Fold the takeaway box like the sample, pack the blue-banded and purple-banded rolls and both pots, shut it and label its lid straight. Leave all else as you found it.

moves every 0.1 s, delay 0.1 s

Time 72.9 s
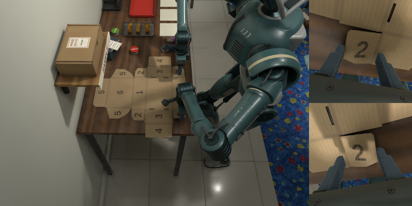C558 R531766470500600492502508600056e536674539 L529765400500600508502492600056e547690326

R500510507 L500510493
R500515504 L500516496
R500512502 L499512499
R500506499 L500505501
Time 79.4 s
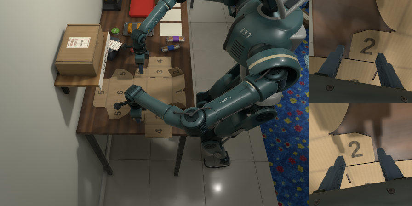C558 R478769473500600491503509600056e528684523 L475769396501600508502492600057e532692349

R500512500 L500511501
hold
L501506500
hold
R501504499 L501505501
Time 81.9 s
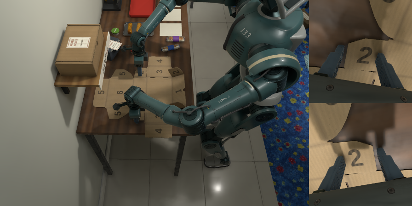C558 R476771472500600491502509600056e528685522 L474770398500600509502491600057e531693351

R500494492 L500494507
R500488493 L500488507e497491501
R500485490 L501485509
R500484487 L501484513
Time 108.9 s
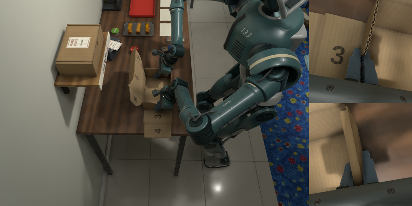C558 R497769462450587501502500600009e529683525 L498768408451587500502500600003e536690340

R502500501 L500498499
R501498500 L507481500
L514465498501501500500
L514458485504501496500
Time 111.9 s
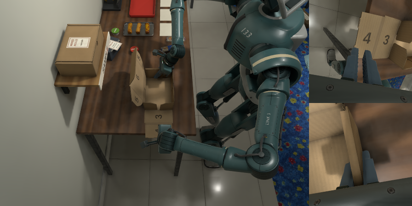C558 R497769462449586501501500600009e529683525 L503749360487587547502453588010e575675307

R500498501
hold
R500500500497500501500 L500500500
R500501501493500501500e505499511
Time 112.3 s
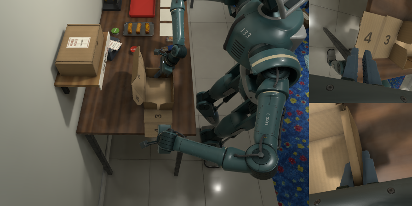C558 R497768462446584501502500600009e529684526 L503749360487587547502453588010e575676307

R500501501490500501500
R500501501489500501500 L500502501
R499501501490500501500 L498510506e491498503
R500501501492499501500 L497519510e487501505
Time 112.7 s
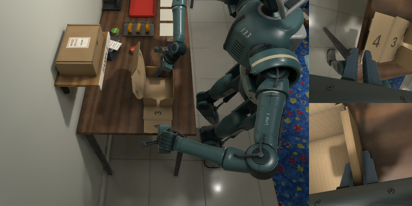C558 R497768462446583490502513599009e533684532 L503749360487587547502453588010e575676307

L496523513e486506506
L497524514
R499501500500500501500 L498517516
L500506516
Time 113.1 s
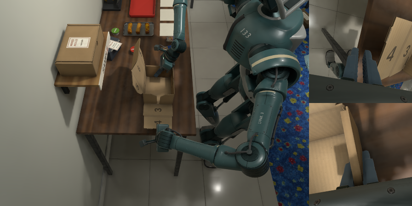C558 R497768463446582484502520598009e535684536 L501759366487587547502453588010e567678310

L501490514
L500477510
R499501499501500501500 L500471511
R499501499502500501500 L500472515
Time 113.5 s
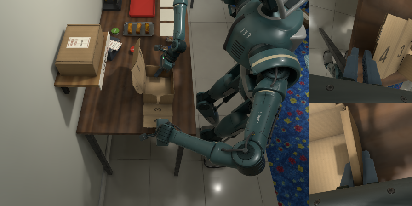C558 R497768463446582484502521598009e535684536 L501755371487587547502453588010e567677310

R499501498504499501500 L500478519
R499501498506499501500 L501485522
R499501498508499501500 L501491525500500500500
R499501498508499501500 L501495527
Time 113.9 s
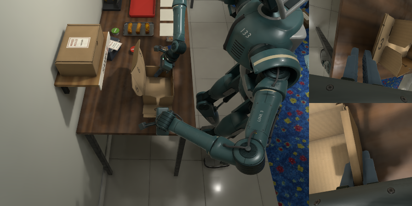C558 R497768463446584489503514599009e533684533 L501745379487587547502453588010e566674311

R499501498508499501500 L500498529
R500500498507499501500 L500500530499500500510e481497511
R500500498504499501500 L500502527497500500500e479494513
R499501498502499501500 L501502523495500501518e480494514
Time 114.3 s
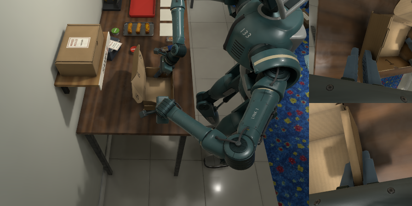C558 R497768462446584499502502600009e530683527 L502744391487588546502453588012e558674315

L501502520494500501500e481498515
L500502517494500500512
L499500512496500500500
L498499507498500500511
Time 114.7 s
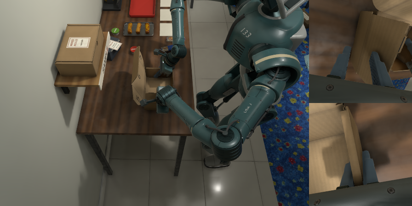C558 R497768462446584501501500600009e529683525 L502744401487591539502461592039e550672321

L498501508
L498504511500500500509
L497509512
L497513512501500500504
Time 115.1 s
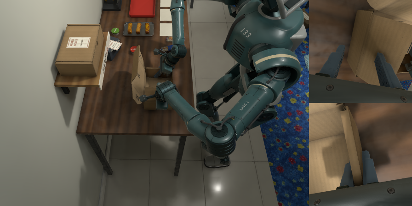C558 R497768462447585500502501600009e529683526 L501745404487592537502463593058e546672324

L498515514
R500500498 L498514516500499500494
L498515514498499500500
L497516509496500501494
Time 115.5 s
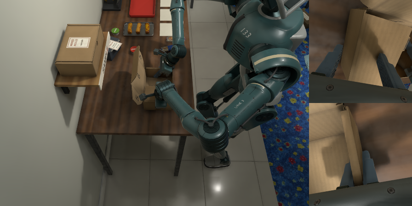C558 R497768462447585501502500600009e529683526 L500751410487592537502463593060e542675329

L497516504495500501500
L497516500493500500496
L498515498491500500500
L498515498489499501495e488497517
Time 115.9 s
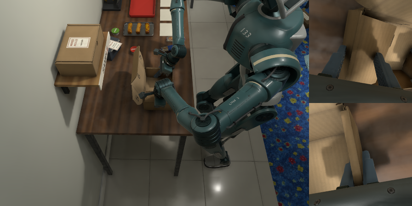C558 R497768462447584501502500600009e529683525 L499757413487594530502470595050e537677334

L499516498488499501500
L499516498486500501500
L500518498486500502500
R500501499500500501500 L500518499487500504500
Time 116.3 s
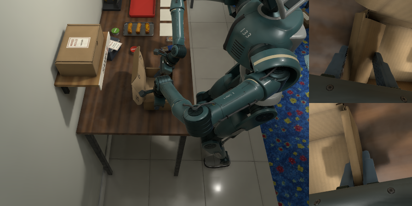C558 R497768462446584501502500600009e529683525 L498763412486598513502487599045e532677343

L500513499492500503500
L500508498497500501485
L499503495
L499500493500500500475
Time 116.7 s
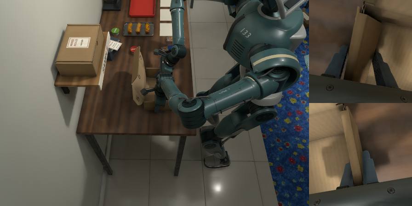C558 R497768462447585501502500600009e529683525 L499769411483598501502500600041e529679349

L499499493
L500500493499500500490
L500499495499500500491
L499498495499500500491
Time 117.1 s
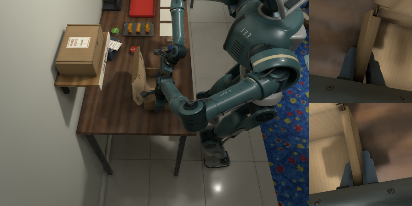C558 R497768462447585501502500600009e529683525 L498769409483598501502499600017e530678347

L499499497
R499501502 L499499499500500500497
L500499500500500500500
hold
hold
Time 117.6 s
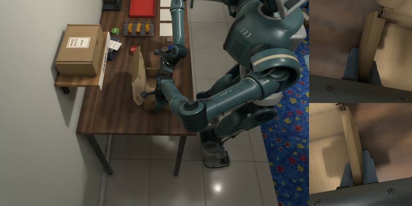C558 R497768461446584500502501600009e529683525 L498769408482598500502500600009e530678347

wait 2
L498500499501500507500
L496501499501500514500
L495501499501500517500
L495501499500500518509
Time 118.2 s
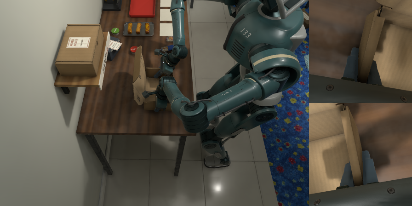C558 R497767461444583501501500600009e529683525 L498769408474597501501500600009e530678346

L496501500500501518500
L497502500501501518500
L499505500501501512500
L501510500501501508509
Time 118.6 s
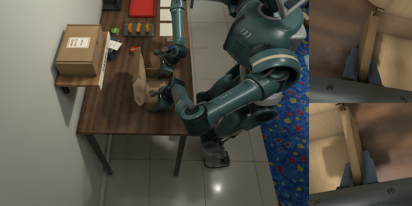C558 R497768461446584500500500600009e529683525 L495768408451587501501500600010e532682344

L502515500500501505500
L503520499
L504520499
hold
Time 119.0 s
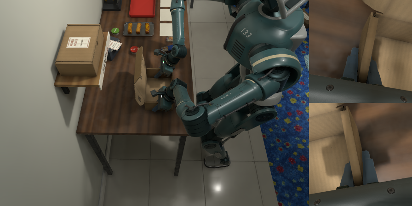C558 R498768461448585501501500600009e529683525 L495768408448586501502500600010e532683344

hold
R496499501 L504517498
L504509498
L504500498
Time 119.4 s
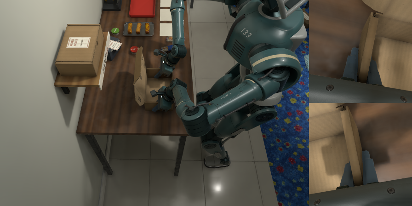C558 R498768462448585501502500600009e529683525 L495768408449586501502500600010e532683344

L504499499
hold
hold
hold
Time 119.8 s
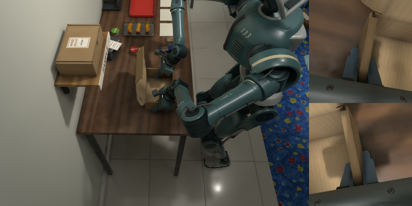C558 R498768461446584500500500600009e529683525 L495767408447585500501500600010e532683344

R500500500500500500500 L500500500500500500500
hold
hold
hold
R500501500500500500517 L500501500500500500516
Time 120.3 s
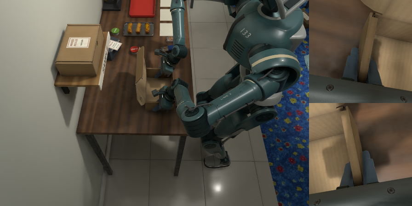C558 R498768461446584500500500600009e529683525 L495767408447585500501500600010e532683344

hold
L500501500
hold
R500501500
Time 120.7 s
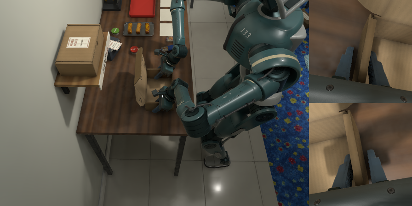C558 R498768461446584500500500600026e529683525 L495768407447585500501500600026e532683344

R501489501500502501500 L502487500500501502500
R501472502 L505468500500501502504
R502456505500500500500 L508453496
R503448509500500499508 L510446491500500499515
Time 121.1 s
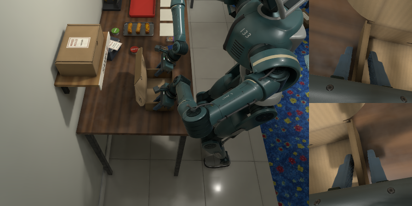C558 R498759462446584501502500600026e529679527 L497758407445584501502500600030e533679342

R497461524500500497500 L513455480500500498500
R490485544500500494511 L516474466500500497519
R484500556500500492500 L517486458499499496500
R483505558500500492507 L518490456499499496516
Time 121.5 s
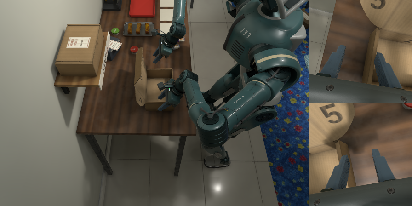C558 R496746476451587501502500600040e536668539 L503742396448586501502500600057e541668330

R483506557500500492500 L516491461500499496500
R481507556500500492513 L514493466500499497500e537495474
R475512548500500489500 L509496479500500498500
R468516539500500486512 L503499491
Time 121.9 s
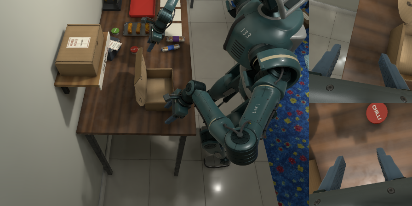C558 R487750500463593500502500600060e548666553 L510738381452588501501499600068e559665315

R468516526500500486500 L500501498
R474513516500500488500
R485508509500500493500
R494504503
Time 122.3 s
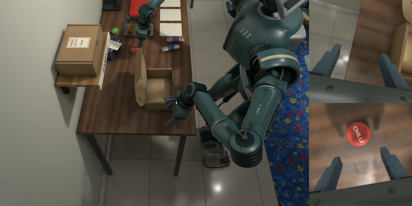C558 R475756511482598500502500600068e542668548 L511738380453588501501499600068e562665313

hold
hold
R494510500
R488521500
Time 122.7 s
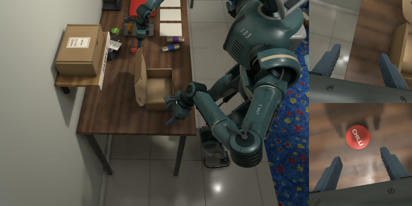C558 R474757511482598500502500600068e541669546 L511738380453588501501499600068e561665313

R487524499e486513484
R488522500
R489519500
R491515500
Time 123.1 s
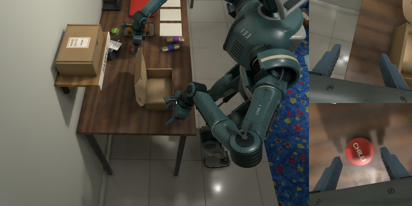C558 R468767511483598500502500600068e537675541 L511738380453588501501499600068e561665313

R494509500
hold
hold
R500500500500500500497
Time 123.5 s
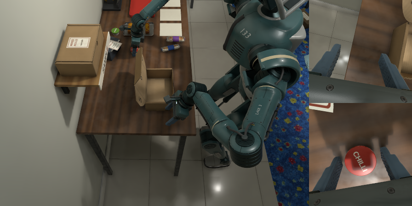C558 R466770511482598500502500600068e535678538 L511738380453588501501499600068e562665313

R500500500500500500496
hold
R500500500500500500497
hold
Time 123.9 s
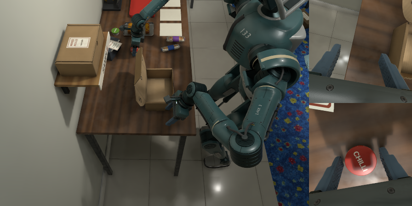C558 R466770511482598500502500600061e535678538 L511738380453588501501499600068e562665313

R500500500500500500497
hold
R500500500500500500497
hold
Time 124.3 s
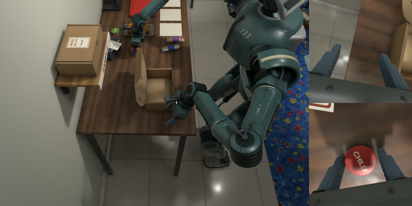C558 R466770511482598500502500600055e535678538 L511738380453588501501499600068e562665313

R500500500500500500497
hold
R500500500500500500497
hold
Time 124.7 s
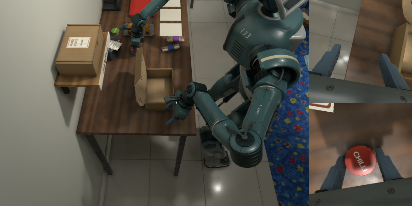C558 R466770511482598500502500600049e535678538 L511738380453588501501499600068e562665313

R500500500500500500497
hold
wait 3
R505483500
R512467499
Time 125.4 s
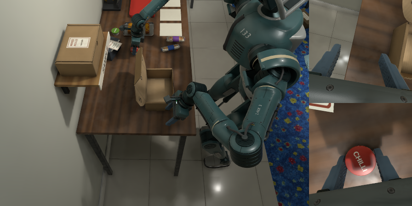C558 R467769511483598500502500600048e535678538 L511738380453588501501499600068e562665313

R522460493
R532461486
R534462477
R532465468500500499500
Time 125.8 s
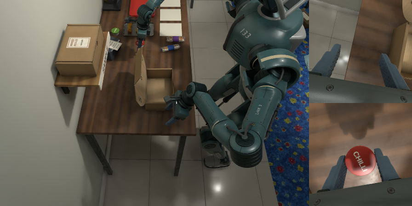C558 R477752507482598500502500600048e541668546 L511738380453588501501499600068e562665313

R528474460e498481495
R525483454e490484486
R523493449
R521500446
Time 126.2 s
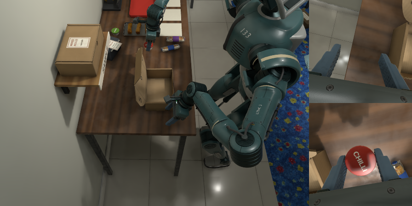C558 R490742488482598500502500600048e541659545 L511738380453588501501500600068e561665313

R519503446
R519504445
R519504446
R518504446e480501456
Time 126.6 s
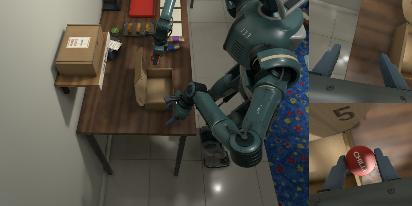C558 R498743465482598500502500600048e532659531 L511738380453588501501500600068e561665313

R518504446e483499455
R519504446
R519503446
R518503449
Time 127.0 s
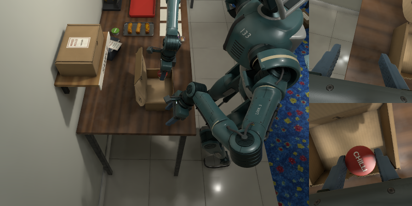C558 R507745441482598500502500600048e525660511 L511738380453588501501500600068e561665313

R516503455
R512503464
R506501480
R502500494
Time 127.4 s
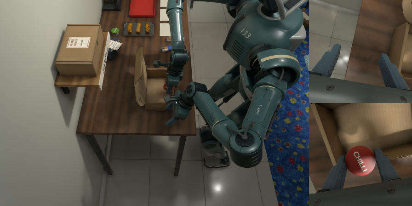C558 R513746423482598500502500600048e523663493 L511738380453588501501500600068e561665313

hold
hold
R495511500500499500500
R489523500500498500500
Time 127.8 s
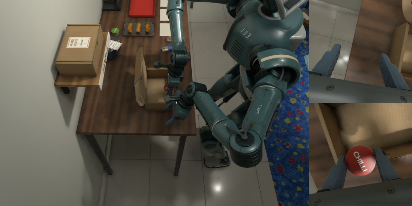C558 R513746423482598500502500600048e523663492 L511738380453588501501500600068e561665313

R489530500
R492532500500499500500
R496531499
R498530500
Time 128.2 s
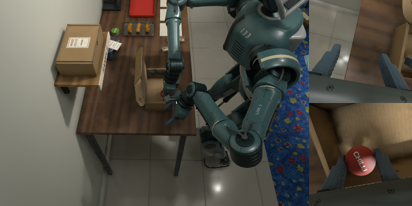C558 R509760423483598500500500600048e522671490 L511738380453588501501500600068e561665313

R500523500
R501515500500500500510
R501508500
hold
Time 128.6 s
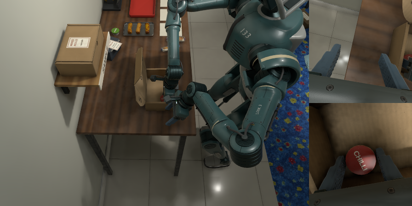C558 R509769422483599500500500600058e523678488 L511738380453588501501499600068e561665313

hold
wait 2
R499483500
R498464500
R497451501
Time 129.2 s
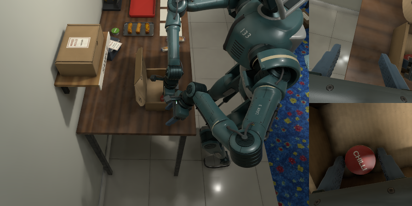C558 R509766423483598500500500600058e522676488 L511738380453588501501499600068e561665313

R498448506500500501500
R500460525500500503500e502468527
R502476544500500505504e505472541
R503488555500500507500
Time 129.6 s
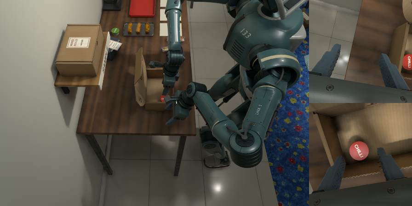C558 R508745430479598500500500600059e523660501 L511738380453588501501499600068e561665313

R503494558501500507500
R504495558501500507500
R504495558501501507503
R503495558501501507500
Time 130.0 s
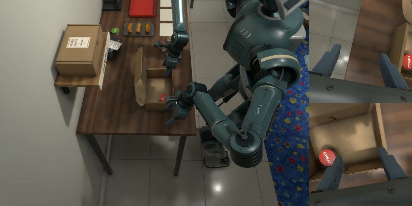C558 R509742452470595500500500600062e527655519 L511738380453588501501499600068e562665313

R503495558500500507500
R504495556500500507500
R504495553501500507503e544516556
R503495546501500506500e546527550
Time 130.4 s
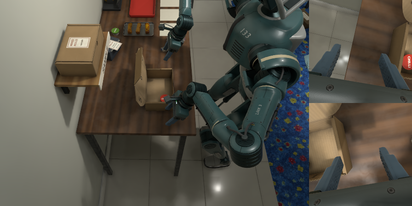C558 R511740477459591499500501600065e541654543 L511738380453588501501499600068e562665313

R502497536501501504500e539520536
R501499520e522508518
R500500506500500501500
hold
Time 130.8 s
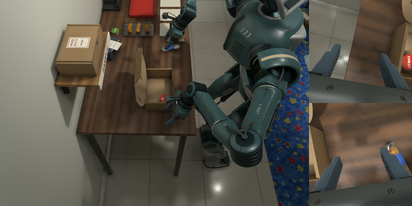C558 R512738492454589500500500600068e557662559 L511738380453588501501500600068e561665313

hold
B500499501
B502495508
B505488521
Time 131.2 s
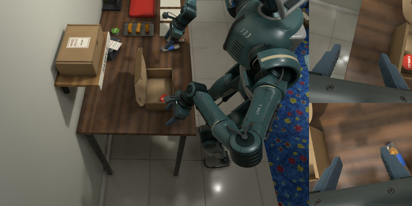C558 R511738493453588500500500600068e557662560 L511738380453588501501499600068e562665313

B508480535
B510474545
B511472549
B511473548
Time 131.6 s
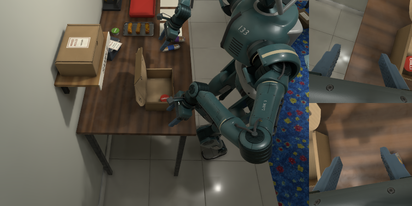C558 R504738490453588495490500600068e543662562 L514738378453588496491499600068e571665317

B510476543
B508481533
B504489519
hold
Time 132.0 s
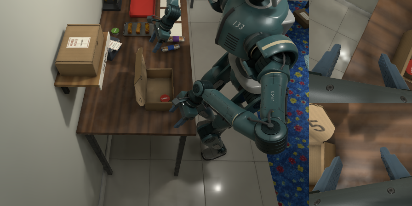C558 R493738487454588489478500597068e522662562 L518738377454588490478500598068e582665323

hold
hold
R500500500
hold
